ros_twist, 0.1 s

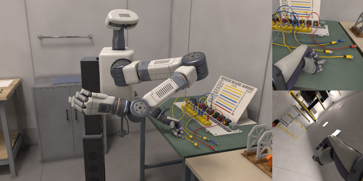R -100 -525 453, -76 60 25, -60 -79 8, 12, tips 15 28 125, 15 66 125, 6 44 74, -10 40 66, -22 39 59. L 424 14 14, 34 -51 -79, -83 -56 1, 11, tips 16 -28 125, 15 -65 125, 7 -43 74, -10 -40 66, -21 -39 59. Base. Camera 58 -1311 710, 6 96 -29, 100 -7 0

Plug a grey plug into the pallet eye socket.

right_twist: {linear: {x: 0.000, y: 0.000, z: 0.000}, angular: {x: 0.00, y: 0.00, z: 0.00}}
right_gripper: {position: 0.012}
right_thumb: {thumb_x: 0.000, thumb_y: 0.000, thumb_z: 0.000}
right_index: {index_x: 0.000, index_y: 0.000, index_z: 0.000}
right_middle: {middle_x: 0.000, middle_y: 0.000, middle_z: 0.000}
right_ring: {ring_x: 0.000, ring_y: 0.000, ring_z: 0.000}
right_little: {little_x: 0.000, little_y: 0.000, little_z: 0.000}
left_twist: {linear: {x: 0.000, y: 0.000, z: 0.000}, angular: {x: 0.00, y: 0.00, z: 0.00}}
left_gripper: {position: 0.004}
left_thumb: {thumb_x: -0.001, thumb_y: -0.025, thumb_z: 0.000}
left_index: {index_x: 0.001, index_y: 0.019, index_z: 0.000}
left_middle: {middle_x: 0.000, middle_y: 0.000, middle_z: 0.000}
left_ring: {ring_x: 0.000, ring_y: 0.000, ring_z: 0.000}
left_little: {little_x: 0.000, little_y: 0.000, little_z: 0.000}
cmd_vel: {linear: {x: 0.000, y: 0.000}, angular: {z: 0.00}}
